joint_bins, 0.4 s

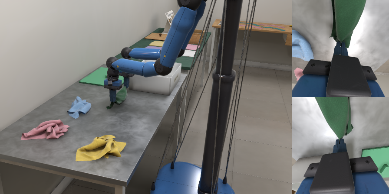R joints -12 12 78 0 -90 -78, 498 -126 872, 0 0 -100, 100 0 0, 2. L joints -13 12 78 0 -90 -77, 497 122 872, -1 0 -100, -100 0 1, 3. Torso joints 817. Base. Camera -140 1739 1612, 24 -89 -38, -96 -27 4

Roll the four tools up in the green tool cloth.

130 141 107 128 138 127 7 130 143 104 128 139 124 0 128 128 128 128
